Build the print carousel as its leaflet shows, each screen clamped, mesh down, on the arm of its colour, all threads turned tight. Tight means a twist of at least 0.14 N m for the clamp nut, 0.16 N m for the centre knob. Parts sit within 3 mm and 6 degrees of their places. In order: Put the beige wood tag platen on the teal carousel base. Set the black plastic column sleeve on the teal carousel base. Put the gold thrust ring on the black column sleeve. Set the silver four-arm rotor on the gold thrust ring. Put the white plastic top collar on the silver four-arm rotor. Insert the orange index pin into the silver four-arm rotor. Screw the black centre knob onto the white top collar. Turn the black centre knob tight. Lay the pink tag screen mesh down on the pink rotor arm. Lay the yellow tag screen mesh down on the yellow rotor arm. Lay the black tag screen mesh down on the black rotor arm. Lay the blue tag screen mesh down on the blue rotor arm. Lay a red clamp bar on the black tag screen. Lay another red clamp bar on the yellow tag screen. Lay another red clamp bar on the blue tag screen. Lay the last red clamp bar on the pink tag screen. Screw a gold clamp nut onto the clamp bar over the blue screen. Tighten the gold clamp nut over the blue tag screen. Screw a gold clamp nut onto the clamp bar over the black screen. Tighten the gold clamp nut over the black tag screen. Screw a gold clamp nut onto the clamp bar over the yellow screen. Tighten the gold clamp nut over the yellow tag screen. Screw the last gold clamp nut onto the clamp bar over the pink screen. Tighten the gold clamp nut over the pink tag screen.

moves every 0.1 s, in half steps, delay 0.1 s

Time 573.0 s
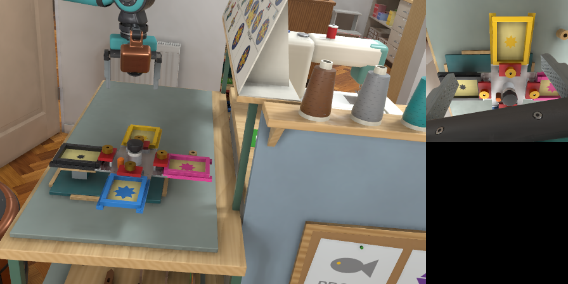C527 R464609511500600499598500519109

R531634506500528500500
R528622504500526498500
R520596504500520498500
R514570503
R506542502
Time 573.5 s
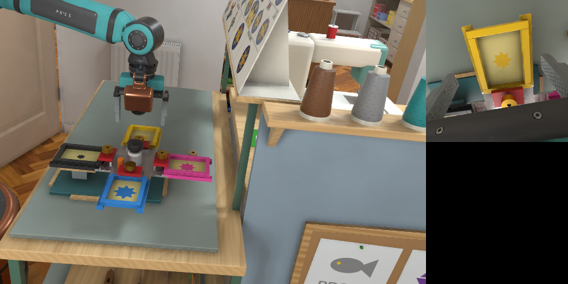C527 R469631511500600500600500504109

hold
R498506502498502500500
hold
hold
R498496502500500500500
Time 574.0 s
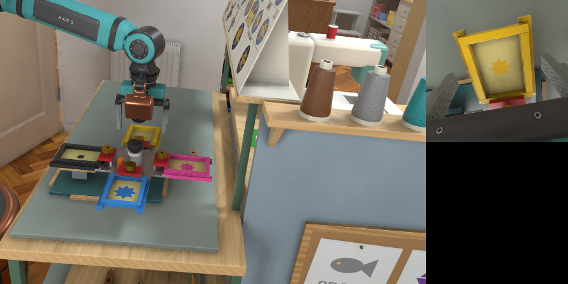C527 R470634511500600499600500502109

R498498502
R500510502
R500524502
R500534502
R500534502
R498522502
